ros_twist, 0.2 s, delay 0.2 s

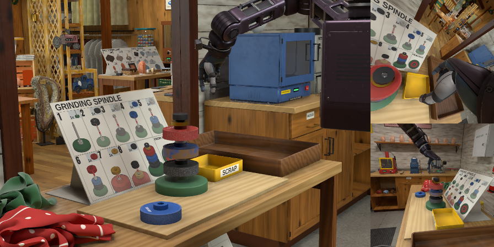R 527 -200 1150, 0 0 -100, 78 -62 0, 39, tips 13 4 105, 13 75 105, 5 37 63, -8 34 56, -18 33 50. Base. Camera -225 1187 1325, 50 -85 -17, -86 -51 -2

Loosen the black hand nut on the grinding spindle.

twist: {linear: {x: -0.002, y: 0.000, z: 0.001}, angular: {x: 0.00, y: 0.00, z: 0.00}}
gripper: {position: 0.038}
thumb: {thumb_x: 0.000, thumb_y: 0.000, thumb_z: 0.000}
index: {index_x: 0.000, index_y: 0.000, index_z: 0.000}
middle: {middle_x: 0.000, middle_y: 0.000, middle_z: 0.000}
ring: {ring_x: 0.000, ring_y: 0.000, ring_z: 0.000}
little: {little_x: 0.000, little_y: 0.000, little_z: 0.000}
cmd_vel: {linear: {x: 0.036, y: 0.039}, angular: {z: -0.04}}
